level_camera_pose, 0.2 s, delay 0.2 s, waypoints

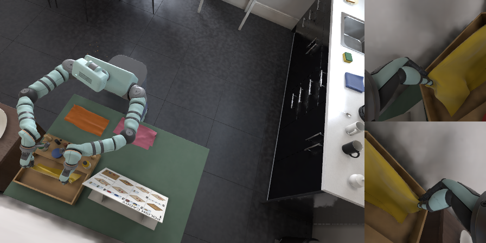R -567 1305 285, -3 100 -9, -33 -10 -94, 0, tips 13 33 105, 18 41 105, 2 38 105. L -375 1304 216, -4 100 -9, 34 10 93, 0, tips 14 -35 106, 19 -45 106, 7 -44 107. Base. Camera 2214, 17 89 42, 98 -19 0
R358826321497600491467490406000t500500500i500500500m500500500 L406826304496600491534510593000t500500500i500500500m500500500 B500500500

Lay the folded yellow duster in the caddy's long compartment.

R356834314495599486466486407000t503528486i497481490m502492495 L404833296495599486533515593000t503466484i497520491m497512493 B500499500
